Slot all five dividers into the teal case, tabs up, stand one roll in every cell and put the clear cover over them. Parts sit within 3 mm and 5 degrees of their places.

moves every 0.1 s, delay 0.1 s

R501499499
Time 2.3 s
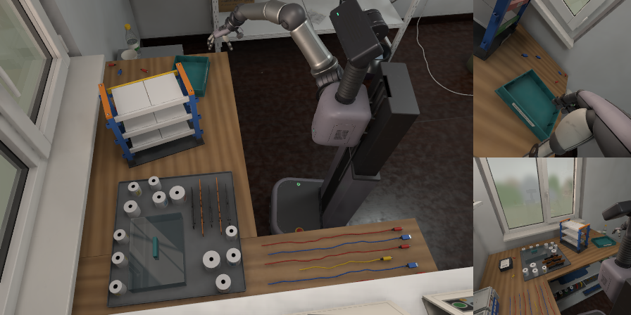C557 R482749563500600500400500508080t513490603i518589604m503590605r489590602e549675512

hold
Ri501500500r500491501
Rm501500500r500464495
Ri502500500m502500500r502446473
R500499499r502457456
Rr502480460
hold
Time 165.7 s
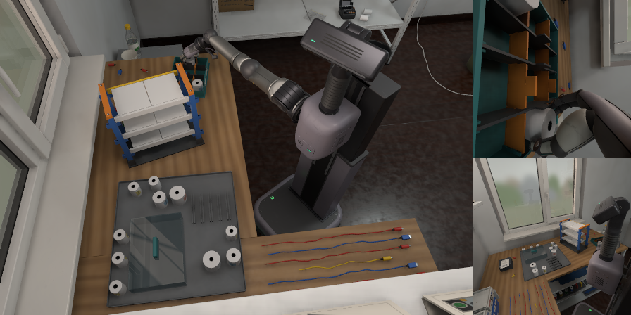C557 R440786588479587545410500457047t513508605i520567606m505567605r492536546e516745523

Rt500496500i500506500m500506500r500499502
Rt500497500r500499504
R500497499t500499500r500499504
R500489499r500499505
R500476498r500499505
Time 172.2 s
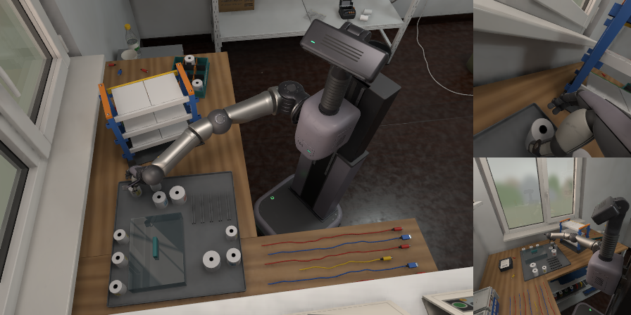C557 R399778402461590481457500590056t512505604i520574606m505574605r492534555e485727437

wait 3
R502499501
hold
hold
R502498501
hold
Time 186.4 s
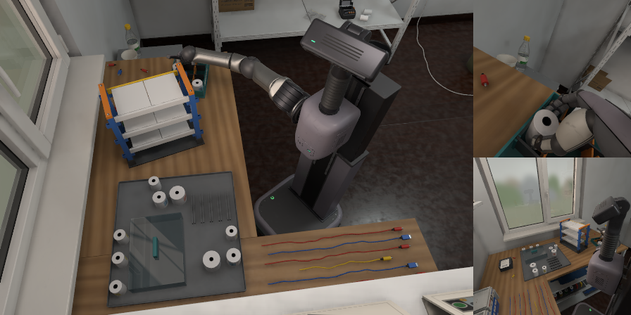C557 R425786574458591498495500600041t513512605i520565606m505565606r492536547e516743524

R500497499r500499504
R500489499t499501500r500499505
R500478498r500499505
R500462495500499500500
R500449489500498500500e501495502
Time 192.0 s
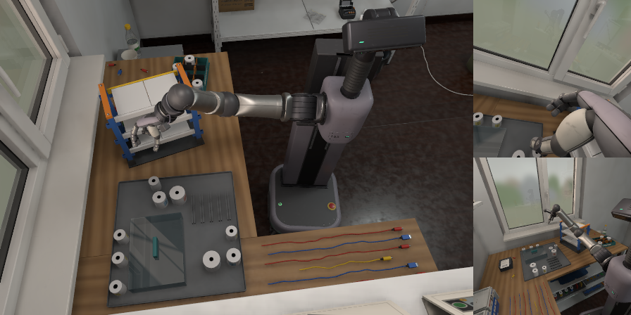C557 R435698388486591461405500532046t512510605i520569606m505569606r492534555e491713445

B492500538
B494500529
B495500520
B498500510
B503496503
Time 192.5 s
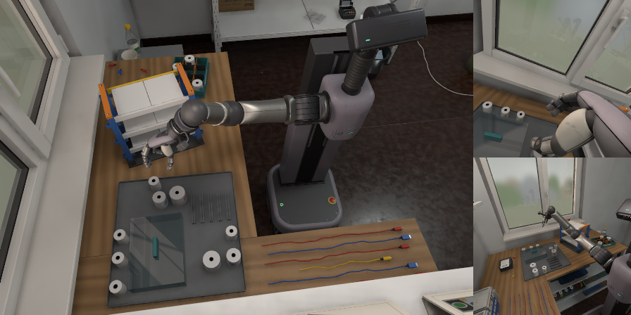C557 R445698373491591459402500521046t512510605i520569606m505569606r492534555e494713435

B511486500
B521474500
B529464500
B533460500
B531462500
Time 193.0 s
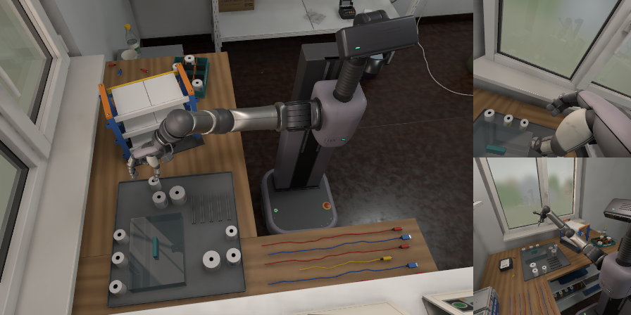C557 R434698362491591459402500521046t512510605i520569606m505569606r492534555e485713425

B525469500
B515481500
hold
hold
hold
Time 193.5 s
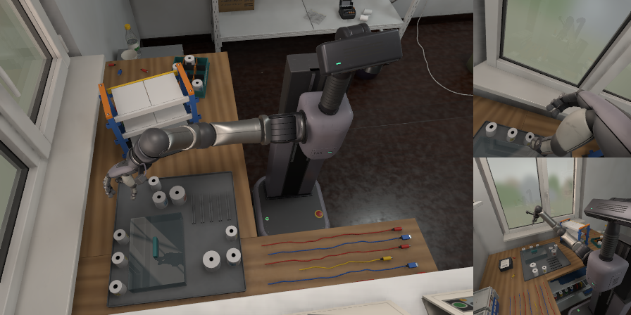C557 R423699351491591459402500521046t512510605i520569606m505569606r492534555e473713413

hold
hold
hold
hold
hold
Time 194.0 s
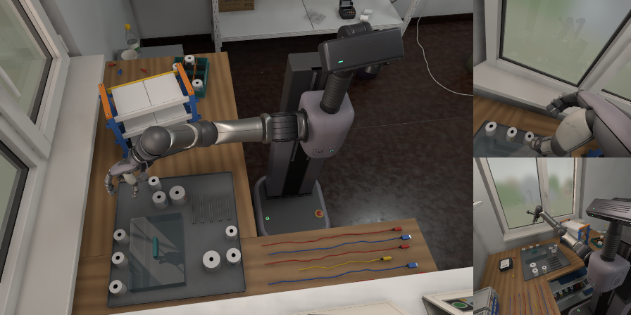C557 R423698352491591459402500521046t512510605i520569606m505569606r492534555e473713413

hold
hold
R501504496502497500500t500497500i500503500m500503500
R501510491504493499500
R500519485508488499500
R499526480511485499500
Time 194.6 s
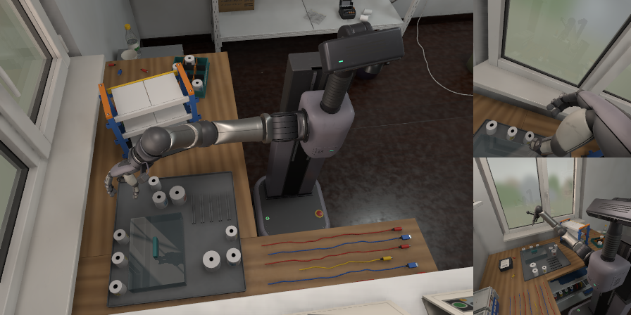C557 R424700351493592461402500518050t512508605i520571606m505571606r492534555e473713413

R498531477513482499500
R497533476513480500500
R496534477513479501500
R495535479513479502500
R495535481514479502500
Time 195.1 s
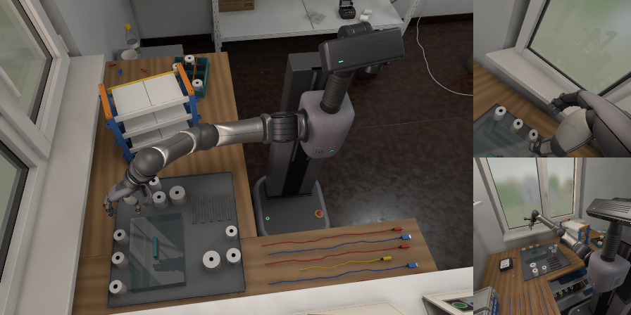C557 R423713343502597477400500492052t512507605i520572606m505572606r492534555e474714410

R494535482514479503500
R493534484513479504500
R492534485513480505500
R490534487512480506500
R489535489512480506500
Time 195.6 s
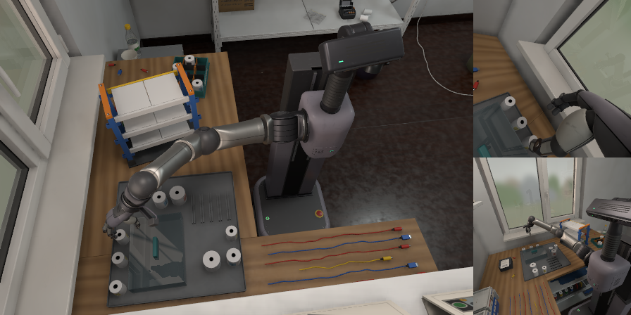C557 R419728336501600497407500462052t512507605i520572606m505572606r492534555e475714406

R488535491512479507500
R487535493511479508500
R485535496511479509500
R483536499510479509500
R482536501510480510500
